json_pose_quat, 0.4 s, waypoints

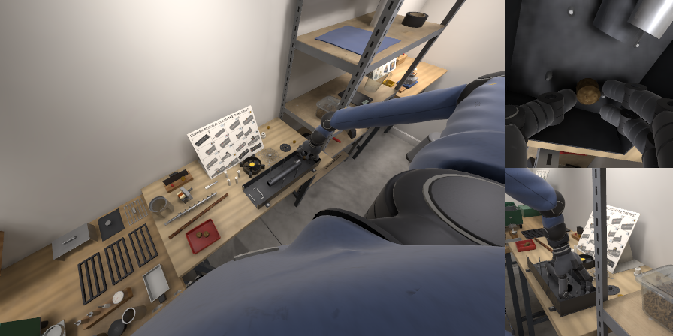R 612 -633 870, 24 -15 -96, 81 57 12, 28, tips 0 -26 176, 15 25 178, -15 25 178. Base. Head -24 55. Camera 121 -40 1727, 52 -23 -82, -41 -91 0
{"arm": {"position": [0.612, -0.633, 0.870], "rotation": [0.144, 0.463, 0.874, -0.007], "gripper": 0.028, "thumb": [0.000, -0.026, 0.176], "index": [0.015, 0.025, 0.178], "middle": [-0.015, 0.025, 0.178]}, "base": [0.000, 0.000, 0.000], "head": [-0.417, 0.957]}

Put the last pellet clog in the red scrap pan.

{"arm": {"position": [0.612, -0.633, 0.869], "rotation": [0.142, 0.463, 0.875, -0.010], "gripper": 0.020, "thumb": [0.000, -0.021, 0.176], "index": [0.015, 0.020, 0.178], "middle": [-0.015, 0.020, 0.178]}, "base": [0.000, 0.000, 0.001]}
